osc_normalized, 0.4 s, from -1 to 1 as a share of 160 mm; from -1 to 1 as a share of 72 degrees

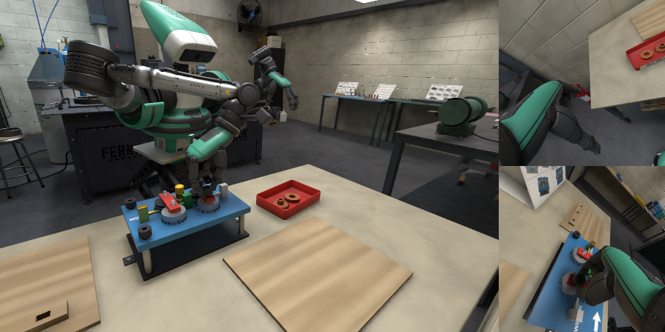R 485 -343 135, 0 0 -100, -46 -89 0, 7, tips 8 31 123, 16 62 125, 7 45 63, -10 43 56, -22 42 51. L 379 228 252, 1 0 -100, -100 0 -1, 96, tips 15 12 123, 21 -106 124, 4 -106 125, -13 -107 122, -28 -104 102. Base. Camera 822 -707 383, -49 79 -36, 84 54 3

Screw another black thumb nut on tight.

[-0.003, -0.001, 0.004, 0.000, -0.001, -0.015, 1.00, -0.056, -0.095, 0.032, -0.012, 0.099, 0.034, 0.000, 0.000, 0.000, 0.000, 0.000, 0.000, 0.000, 0.000, 0.000, 0.000, 0.000, 0.000, 0.000, 0.000, 0.000, -1.00, 0.000, 0.000, 0.000, 0.000, 0.000, 0.000, 0.000, 0.000, 0.000, 0.000, 0.000, 0.000, 0.000, 0.000, 0.000, 0.000, 0.000, 0.000]
